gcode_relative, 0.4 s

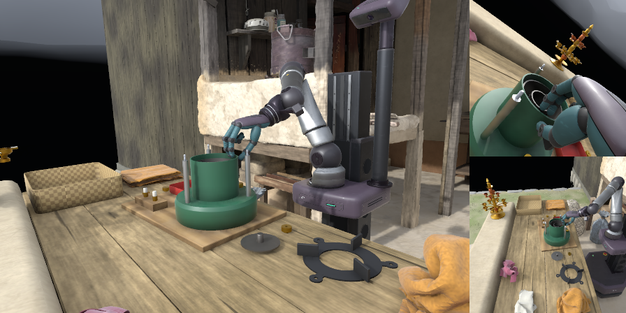R 506 3 182, 39 -14 -91, 86 -30 41, 17, tips 16 31 124, 23 64 125, 6 63 125, -10 40 66, -21 39 60. Base. Camera 1095 676 347, -64 -74 -19, -75 66 -4

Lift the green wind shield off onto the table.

G91 G1 X0.5 Y0.0 Z-1.4 A0.0 B0.0 C0.0 S0.0
M100 (thumb) 0.4 8.6 -2.7
M100 (index) -0.7 -3.8 -1.0
M100 (middle) -0.3 -5.4 -1.8
M100 (ring) 0.1 -0.2 -0.5
M100 (little) 0.2 -0.1 -0.7
